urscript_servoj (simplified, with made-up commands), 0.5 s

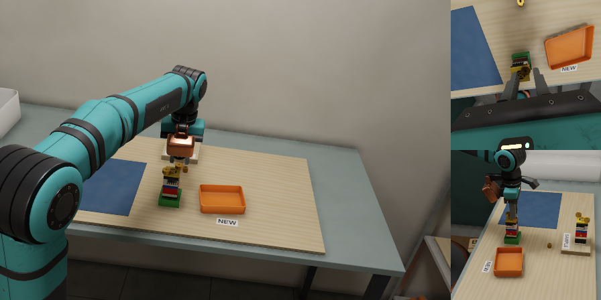R joints 5 -2 100 0 81 159, 637 -49 973, 0 0 -100, 28 -96 0, 30. Camera -322 -348 1652, 83 15 -53, 26 -96 13
servoj([0.0863, -0.0312, 1.7506, 0.0032, 1.4200, 2.7705])
rq_move(185)

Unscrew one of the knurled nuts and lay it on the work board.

servoj([0.0836, -0.0280, 1.7844, 0.0033, 1.3830, 2.7730])
